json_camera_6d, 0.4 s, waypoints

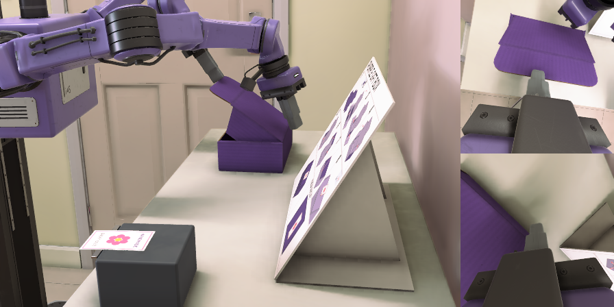R 148 -71 1285, 36 89 27, 71 -7 -70, 0. L -33 -186 1351, 56 81 15, -19 30 -94, 0. Base. Camera 1198, -3 -95 -30
{"right": {"position": [0.148, -0.071, 1.285], "rotation": [0.608, -0.447, 0.657, 0.706, -0.073, -0.704], "gripper": 0.000}, "left": {"position": [-0.033, -0.186, 1.351], "rotation": [0.806, -0.499, -0.319, -0.186, 0.298, -0.936], "gripper": 0.000}, "base": [0.000, 0.000, 0.000]}

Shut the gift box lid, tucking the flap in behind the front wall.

{"right": {"position": [0.174, -0.040, 1.353], "rotation": [0.473, -0.349, 0.809, 0.838, -0.108, -0.536], "gripper": 0.000}, "left": {"position": [-0.033, -0.186, 1.351], "rotation": [0.807, -0.498, -0.319, -0.185, 0.299, -0.936], "gripper": 0.000}, "base": [0.000, 0.000, 0.000]}
